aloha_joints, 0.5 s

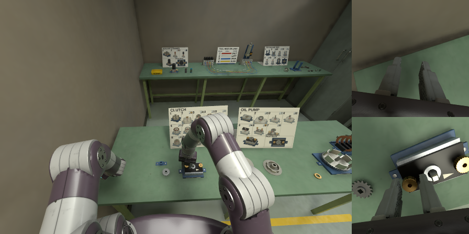R joints -21 38 20 97 0 25 -152, 430 -48 927, 0 0 -100, -12 -99 0, 31. L joints 17 -14 80 95 -113 35 -25, 360 405 988, 30 64 -70, 91 -42 0, 32. Torso joints 781. Base. Camera 26 4 1665, 75 3 -66, 3 -100 0
[0.299, -0.245, 1.402, 1.650, -1.965, 0.610, -0.436, 0.34, -0.366, 0.662, 0.358, 1.695, -0.008, 0.429, -2.648, 0.33, 0.781, 0.000, 0.000, 0.000]

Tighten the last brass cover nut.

[0.298, -0.245, 1.401, 1.650, -1.964, 0.610, -0.437, 0.34, -0.365, 0.660, 0.368, 1.683, -0.003, 0.434, -1.943, 0.15, 0.781, 0.000, 0.000, 0.000]
